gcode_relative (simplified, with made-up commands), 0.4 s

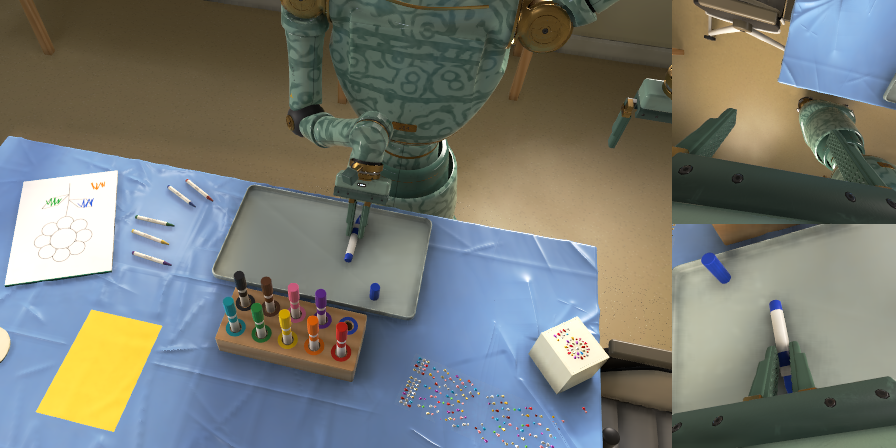R 458 -52 21, 60 0 -80, -1 -100 0, 14. L 362 440 304, 0 0 -100, 0 -100 0, 110. Base. Camera 1195 73 1046, -58 -13 -80, -23 97 1

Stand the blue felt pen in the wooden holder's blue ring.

T1 G91 G1 X0.4 Y0.2 Z12.5 A-2.2 B0.6 C2.5 S0.0
